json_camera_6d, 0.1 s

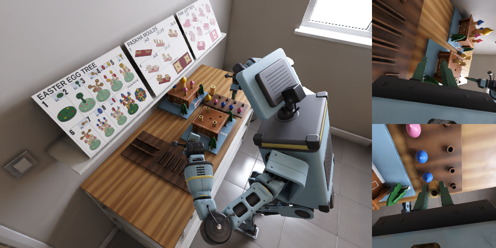R 342 -198 1391, 1 69 73, 50 -63 59, 24. L 12 91 1051, -13 -10 99, 37 -93 -5, 33. Base. Camera 1858, -1 -68 -74
{"right": {"position": [0.342, -0.198, 1.391], "rotation": [-0.863, -0.362, 0.352, 0.505, -0.632, 0.588], "gripper": 0.024}, "left": {"position": [0.012, 0.091, 1.051], "rotation": [-0.922, -0.354, -0.156, 0.365, -0.930, -0.046], "gripper": 0.033}, "base": [0.000, 0.000, 0.000]}

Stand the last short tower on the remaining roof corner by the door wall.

{"right": {"position": [0.315, -0.175, 1.352], "rotation": [-0.863, -0.361, 0.353, 0.505, -0.630, 0.590], "gripper": 0.023}, "left": {"position": [0.012, 0.091, 1.051], "rotation": [-0.922, -0.354, -0.156, 0.365, -0.930, -0.047], "gripper": 0.033}, "base": [0.000, 0.000, 0.000]}
